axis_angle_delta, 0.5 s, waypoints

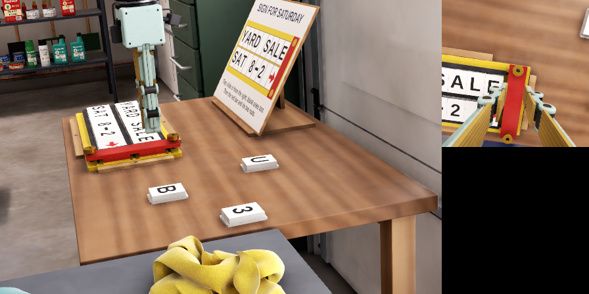R 759 56 86, -1 0 -100, 1 -100 0, 36. Camera 587 -1341 456, 21 93 -30, 96 -25 -9

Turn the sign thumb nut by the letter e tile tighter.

position: 3.9 0.0 -0.2; rotation: 0.00 -0.01 1.00 39.2
